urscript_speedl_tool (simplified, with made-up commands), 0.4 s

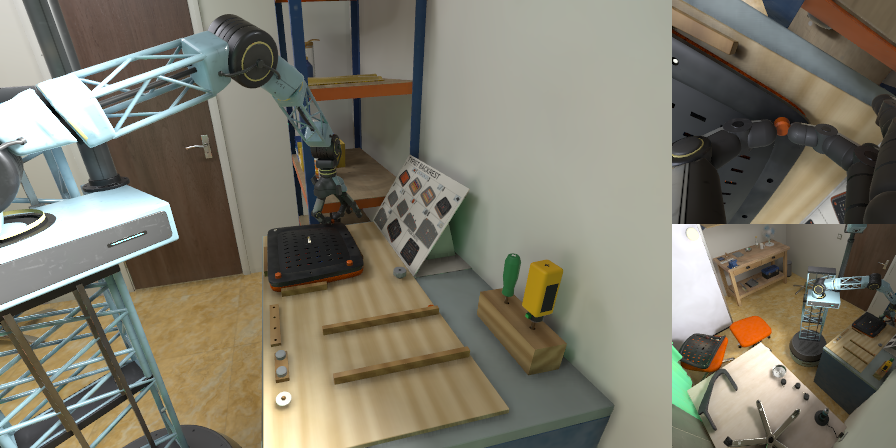R -41 521 1137, 3 100 3, 81 -4 59, 10, tips 0 -19 158, 30 100 174, 0 14 160, -30 104 172. Base. Camera 588, -2 43 90, 100 5 0

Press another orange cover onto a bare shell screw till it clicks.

speedl(in_tool([0.001, -0.001, 0.014, 0.00, 0.00, 0.00]), a=5)
rq_move(255)
set_thumb([0.000, 0.000, 0.000])
set_index([0.000, 0.000, 0.000])
set_middle([0.000, 0.000, 0.000])
set_ring([0.000, 0.000, 0.000])
set_base([0.000, 0.000, 0.000])
